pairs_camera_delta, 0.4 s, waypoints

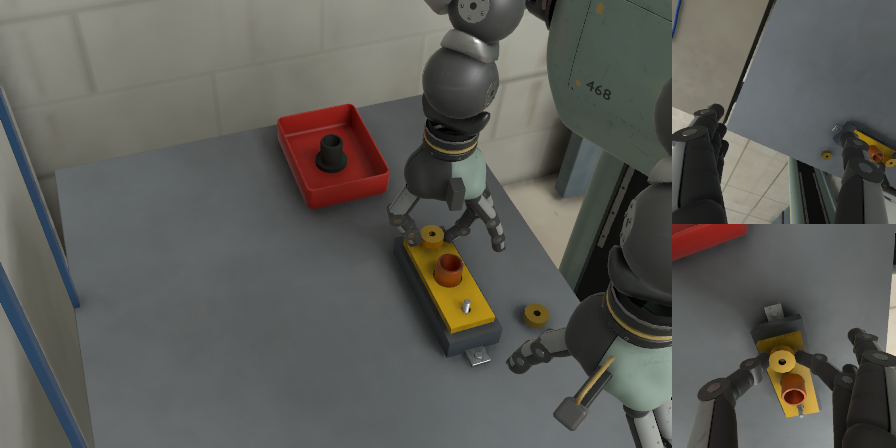R 121 12 970, -2 68 73, 99 -8 11, 26, tips 0 -24 145, 23 78 145, 0 20 146, -23 77 146. L 218 164 670, -2 67 74, -68 -55 48, 126, tips 0 76 145, 23 -74 147, 0 -74 147, -23 -74 147. Base. Camera 785, 2 -67 -74

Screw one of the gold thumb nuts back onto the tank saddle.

R: position x=+16 y=-12 z=+10 rotation rx=+0.0 ry=-0.2 rz=-0.3 grip=+7 thumb thumb_x=+0 thumb_y=-4 thumb_z=-1 index index_x=+0 index_y=+1 index_z=+0 middle middle_x=+0 middle_y=+4 middle_z=+0 ring ring_x=+0 ring_y=+0 ring_z=+0 | L: position x=+0 y=+0 z=+0 | base forward=+0 left=+0 turn_left=+0.0
